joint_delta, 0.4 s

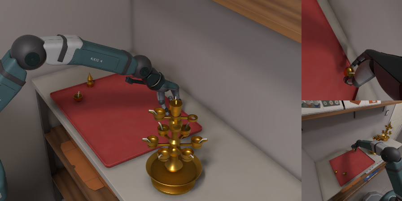R joints 9 36 79 24 -24, 739 -108 48, 5 -26 -96, 98 18 0, 17, tips 15 24 124, 15 70 125, 7 44 68. Torso joints 491. Base. Camera -29 -1129 930, 46 70 -55, 83 -55 0

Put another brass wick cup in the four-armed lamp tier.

R539397540565503485t501508498i501492498m500501496 B500500500
